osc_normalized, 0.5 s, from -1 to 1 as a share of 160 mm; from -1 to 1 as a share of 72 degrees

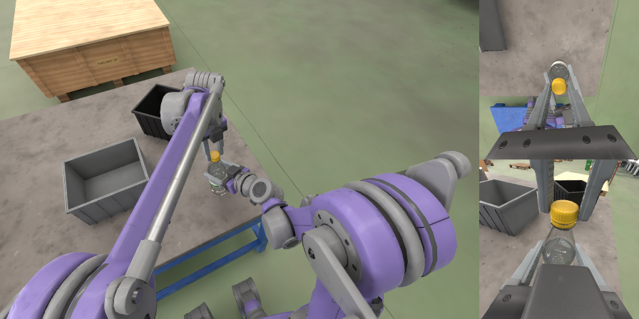R 439 -153 126, 84 29 -46, 32 -95 -1, 62. L 432 -156 218, 0 0 -100, 10 -100 0, 31. Camera 25 -33 776, 52 -26 -81, -46 -89 0

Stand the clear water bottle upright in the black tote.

[0.000, 0.000, 0.000, 0.000, 0.000, 0.000, -0.40, 0.000, -0.001, -0.007, 0.000, 0.000, 0.005, -0.08]
